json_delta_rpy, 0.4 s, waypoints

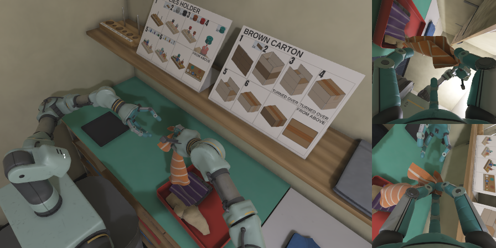R 461 -39 394, 29 79 -54, 89 -1 46, 1, tips 0 -5 148, 7 6 146, -8 9 148. L 461 115 307, 26 -92 -31, 80 2 60, 91, tips 0 54 147, 46 -27 147, -47 -27 147. Base. Camera 47 -437 1043, 53 46 -71, 70 -71 6

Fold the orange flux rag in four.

{"right": {"position": {"x": 0.0, "y": -3.7, "z": 0.5}, "rotation": {"roll": 0.0, "pitch": 0.0, "yaw": -1.7}, "grip": 0.28, "thumb": {"thumb_x": 0.0, "thumb_y": 29.8, "thumb_z": -21.4}, "index": {"index_x": -31.4, "index_y": -19.9, "index_z": -28.4}, "middle": {"middle_x": 33.8, "middle_y": -23.8, "middle_z": -31.5}}, "left": {"position": {"x": 2.8, "y": -25.8, "z": 11.8}, "rotation": {"roll": 1.9, "pitch": -8.1, "yaw": -1.9}, "grip": 0.71, "thumb": {"thumb_x": 0.0, "thumb_y": 4.9, "thumb_z": 0.0}, "index": {"index_x": 3.7, "index_y": -2.4, "index_z": 0.0}, "middle": {"middle_x": -3.7, "middle_y": -2.4, "middle_z": 0.0}}}
